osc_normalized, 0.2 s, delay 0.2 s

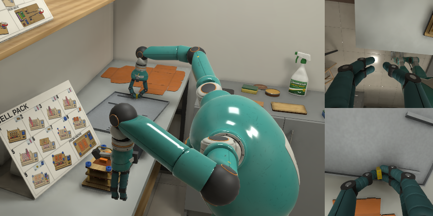R 438 -665 24, 9 1 -100, 100 -1 9, 4, tips 0 -11 145, 12 10 146, -12 11 146. L 361 392 171, 0 0 -100, -8 -100 0, 17, tips 0 18 145, 12 -17 146, -12 -17 147. Base. Camera 229 1321 858, 3 -91 -41, -100 -6 6

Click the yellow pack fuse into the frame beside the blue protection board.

[-0.010, 0.123, 0.100, -0.015, 0.009, 0.130, 1.00, 0.000, 0.000, 0.000, 0.000, 0.000, 0.000, 0.000, 0.000, 0.000, 0.000, 0.000, 0.000, 0.000, 0.000, 0.000, 0.72, 0.000, 0.000, 0.000, 0.000, 0.000, 0.000, 0.000, 0.000, 0.000, 0.000, 0.000, 0.000]
